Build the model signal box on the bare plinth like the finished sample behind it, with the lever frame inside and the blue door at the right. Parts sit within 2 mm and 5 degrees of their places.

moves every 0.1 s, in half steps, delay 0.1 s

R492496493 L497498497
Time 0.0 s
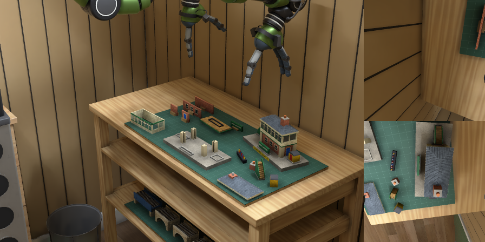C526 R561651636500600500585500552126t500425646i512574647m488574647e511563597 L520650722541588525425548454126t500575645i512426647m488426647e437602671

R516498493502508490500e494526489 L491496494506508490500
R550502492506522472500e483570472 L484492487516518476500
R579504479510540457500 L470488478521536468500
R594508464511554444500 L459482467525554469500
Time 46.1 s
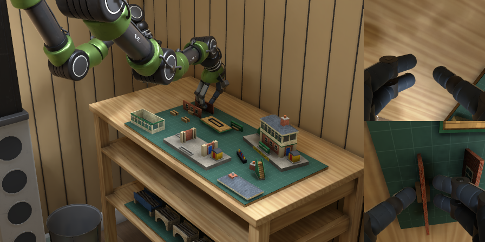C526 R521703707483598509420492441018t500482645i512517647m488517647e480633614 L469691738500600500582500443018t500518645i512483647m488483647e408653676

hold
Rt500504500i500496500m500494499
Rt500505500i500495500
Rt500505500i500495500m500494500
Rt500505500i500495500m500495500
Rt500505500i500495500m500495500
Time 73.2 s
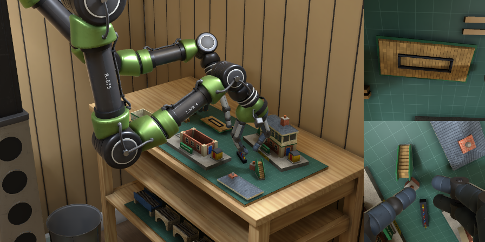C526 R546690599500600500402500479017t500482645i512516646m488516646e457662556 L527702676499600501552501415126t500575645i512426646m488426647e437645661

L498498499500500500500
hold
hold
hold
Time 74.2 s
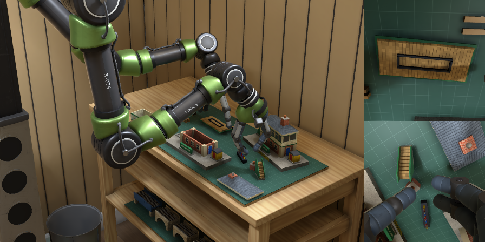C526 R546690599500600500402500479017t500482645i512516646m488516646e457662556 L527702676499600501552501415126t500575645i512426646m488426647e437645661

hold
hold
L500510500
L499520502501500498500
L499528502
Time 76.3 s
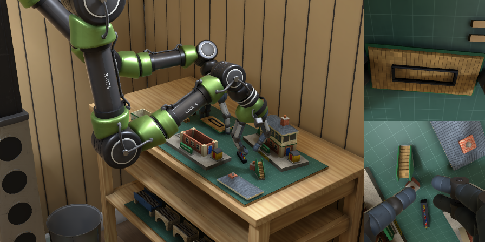C526 R546690599500600500402500479017t500482645i512516646m488516646e457662556 L527707677500600501552501415117t500567646i512433647m488434647e437645661

L485442466t500494501i500506501
L475434439500496500500
L465436413i500505501
L458438398500496500500
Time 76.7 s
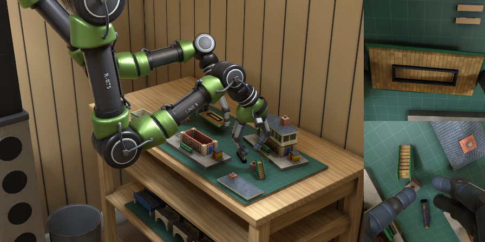C526 R546690599500600500402500479017t500482645i512516646m488516646e457662556 L524698669500600501554501416116t500567645i512434647m488434647e432649657

L455446390499496502500
L453458385499494502500
L452476382499494502500
L452494382500494500500
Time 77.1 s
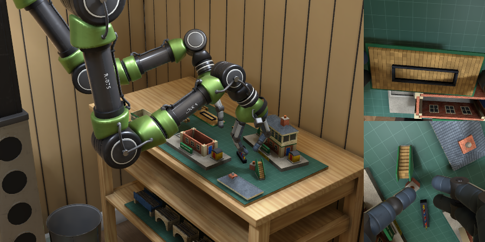C526 R546690599500600500402500479017t500482645i512516646m488516646e457662556 L517691651499600501556501417116t500567645i512434647m488434647e425654649

L457512395
L463522413498496499500
L475520443
hold
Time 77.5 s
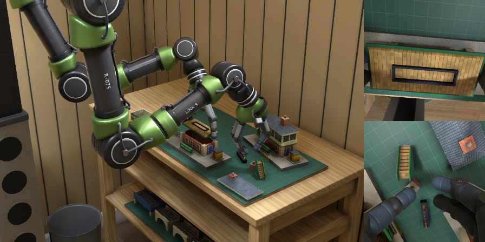C526 R546690599500600500402500479017t500482645i512516646m488516646e457662556 L511693637500600501558501418116t500567645i512434647m488434647e417657644

L494504489
hold
hold
hold
L498500499501500498500
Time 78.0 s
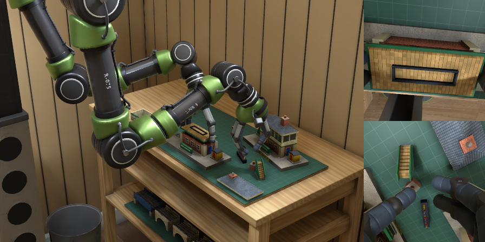C526 R546690599500600500402500479017t500482645i512516646m488516646e457662556 L511694635499600501558501419116t500567645i512434647m488434647e417657644

L498502499503500497500
L498504499
L498508499
L496510499501500498500
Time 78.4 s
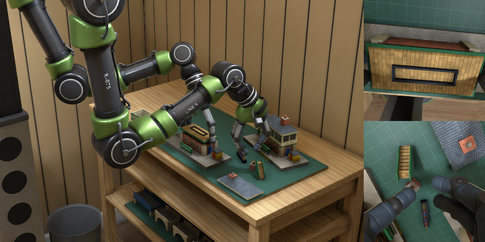C526 R546690599500600500402500479017t500482645i512516646m488516646e457662556 L511695635501600502558501419116t500567645i512434647m488434647e416657644

L496512500
L496512500
L497510501
L497508501
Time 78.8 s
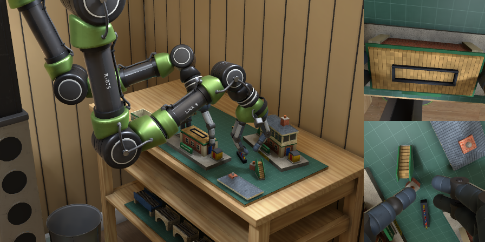C526 R546690599500600500402500479017t500482645i512516646m488516646e457662556 L511697635501600502558501419116t500567645i512434647m488434647e415658643

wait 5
Ri500501500 L498498499t500497501i500502501m500503501
Lt500499500i500500501m500500501
L498496499t500502500i500499500m500498500
R496498505 L497490501t500503500i500498500m500498500
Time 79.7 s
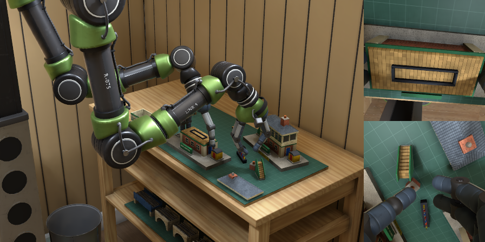C526 R546690599500600500402500479017t500482645i512517646m488516646e457662556 L511697635501600502558501419119t500568645i512433647m488433647e415658643

R493504529499500502500 L498468510t500504500i500496500m500497500
R488510558498498506500 L496446526t500505500i500495500m500495500
R484522584497498507500 L496442565i500496500m500496500
R483532599499498508500 L493452600499500502500
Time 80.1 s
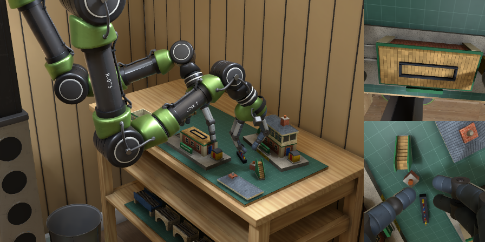C526 R545692606498600499402497478017t500482645i512517646m488516646e460662558 L511691639501600502558501419126t500574645i512427647m488428647e416657645

R484538597499500508500 L492470630497500501500
R484538584500500506500 L491486643
R489528556 L491500645
R493514529499500502500 L491506643499500502500
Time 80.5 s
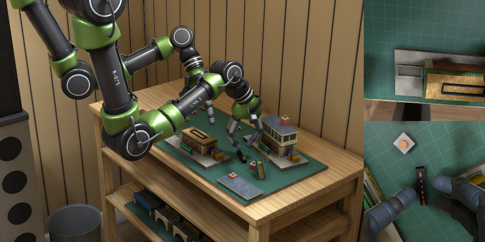C526 R543698620494600498403494478017t500482645i512517646m488516646e464661563 L510688660501600501558500419126t500575645i512427647m488427647e419656651

L490514629
L492518609
L495516573
L497510540
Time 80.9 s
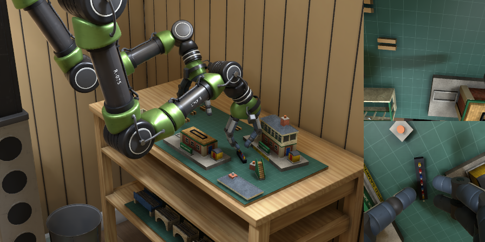C526 R543699621493600498403493478017t500482645i512517646m488516646e464661564 L509691678500600500558500419126t500575645i512427647m488427647e422654658

hold
L499500504500500500500
hold
hold
R498510499
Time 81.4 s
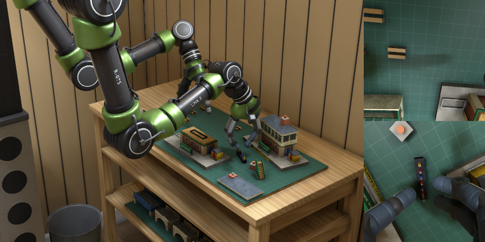C526 R543698621493600498403493478017t500482645i512517646m488516646e464661564 L510691680500600500558500419126t500575645i512427647m488427647e422653659

R498522499502498501500
R499532497
R499532497
R499528497500500500500
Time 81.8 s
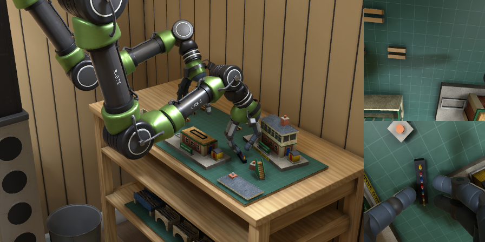C526 R543703621493600499403493477017t500482645i512517646m488516646e464661563 L510691680500600500558500419126t500575645i512427647m488427647e423653659

R498520499
hold
hold
hold
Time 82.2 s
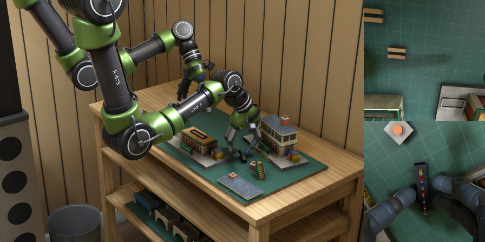C526 R543705621493600499403493478017t500482645i512517646m488516646e463661563 L510691680500600500558500419126t500575645i512427647m488427647e423653659

hold
Rt500503500i500497500m500496500
Rt500504500i500496500m500495500
Ri500496500
Rt500504500i500496500m500495500
Rt500504500i500496500m500495500
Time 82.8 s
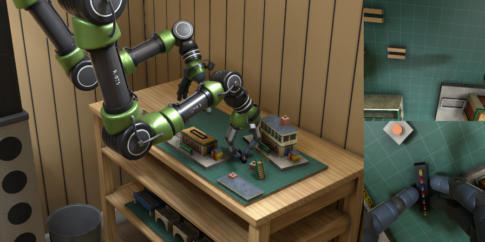C526 R543705621493600499403493478010t500486645i512514646m488512647e463661563 L510691680500600500558500419126t500575645i512427647m488427647e423653659

Ri500496500m500495500
Rt500504500i500496500m500495500
Rt500504500i500495500m500496500
Rt500504500i500495500
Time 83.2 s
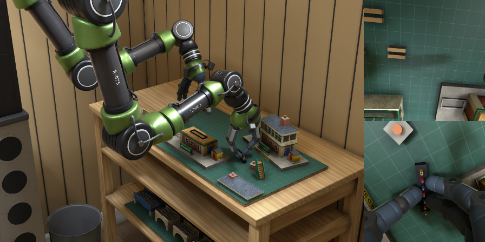C526 R543705621493600499403493477001t500490645i512509646m488508647e463661563 L510691680500600500558500419126t500575645i512427647m488427647e423653659

Rt500501500i500500499m500498499
Rt500503498i500499499m500496498
Rt500505497i500497498m500494497
R498496499m500495498
R496476500t500505498m500495498
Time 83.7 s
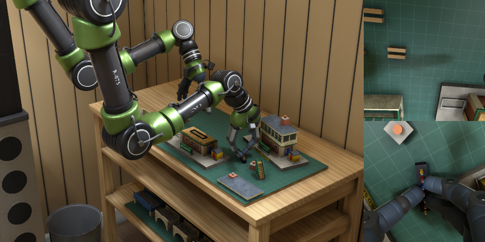C526 R543705621493600499403493477000t500491645i512507646m488507647e463661563 L510691680500600500558500419126t500575645i512427647m488427647e423653659

R488452504500496500500
R469428514500490500500
R444414523500480500500
R420412533500472500500
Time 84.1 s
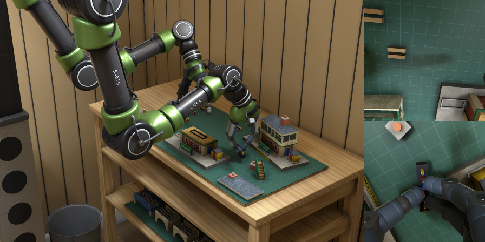C526 R541698622493600499404493475000t500491645i512508646m488506647e463661564 L510691680500600500558500419126t500575645i512427647m488427647e423653659

R402420541500466500500
R389444549500462500500
R382470550500460500500
R387498546500462500500
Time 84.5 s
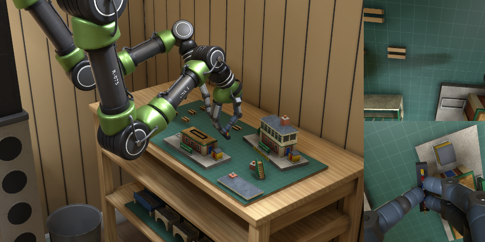C526 R526687629494600497410493458000t500491645i512508646m488506647e459661562 L509691680500600500558500419126t500575645i512427647m488427647e423653659

R405512540500466500500
R436516527
R464510514
hold
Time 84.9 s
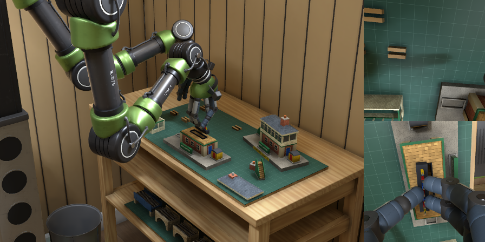C526 R512688635495600496418493443000t500491645i512508646m488506647e455662560 L509691680500600500558500419126t500575645i512427647m488427647e423653659

R494502500501498503500
hold
hold
L496498499
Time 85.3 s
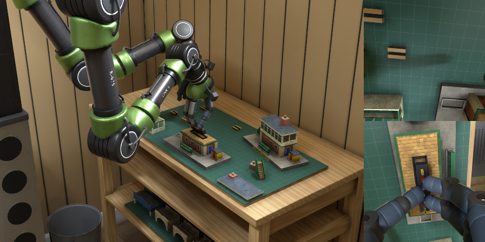C526 R511688635494600496419493442000t500491645i512508646m488506647e455662560 L510691680500600500558500419126t500575645i512427647m488427647e423653659

hold
hold
hold
R501498498
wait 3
R499502497500496500500
R501504498501494503500
